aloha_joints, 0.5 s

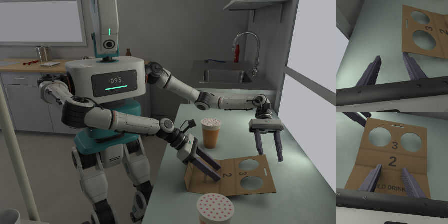R joints 88 -2 -110 78 -139 37 70, 576 197 18, 57 53 -62, 68 -73 0, 58. L joints 41 45 -9 60 -99 72 -54, 647 430 31, 61 -47 -64, -61 -80 1, 62. Torso joints 273. Base. Camera 1065 -347 545, -77 52 -37, 56 83 -1
[0.720, 0.791, -0.160, 1.043, -1.736, 1.264, -0.947, 0.49, 1.539, -0.028, -1.920, 1.365, -2.423, 0.641, 1.218, 0.45, 0.273, 0.000, 0.000, 0.000]

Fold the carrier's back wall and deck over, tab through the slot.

[0.754, 0.834, -0.138, 1.243, -1.743, 1.424, -0.448, 0.49, 1.531, -0.037, -1.934, 1.351, -2.401, 0.641, 1.206, 0.45, 0.272, 0.000, 0.000, 0.000]
